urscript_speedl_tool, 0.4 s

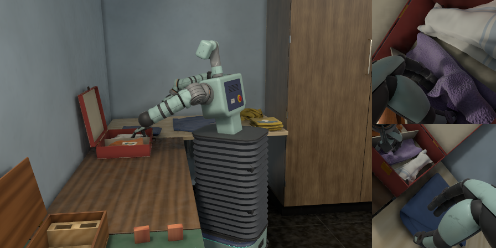R -149 442 2324, 1 100 -1, -99 0 -13, 36, tips 13 15 105, 17 64 106, 3 64 105. L -327 607 2114, -4 100 -5, 100 4 -6, 47, tips 13 -10 105, 18 -69 105, 3 -69 105. Base. Camera 625, -1 23 97, 100 3 0

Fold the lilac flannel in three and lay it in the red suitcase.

speedl(in_tool([0.000, 0.000, 0.000, 0.00, 0.00, 0.00]), a=5) # right
rq_move(139) # right
set_thumb([0.000, 0.000, 0.000]) # right
set_index([0.000, 0.000, 0.000]) # right
set_middle([0.000, 0.000, 0.000]) # right
speedl(in_tool([-0.002, 0.000, -0.017, -0.01, 0.00, -0.02]), a=5) # left
rq_move(101) # left
set_thumb([-0.002, 0.002, 0.000]) # left
set_index([0.000, 0.000, 0.000]) # left
set_middle([0.000, 0.000, 0.000]) # left
set_base([0.000, 0.000, 0.000])
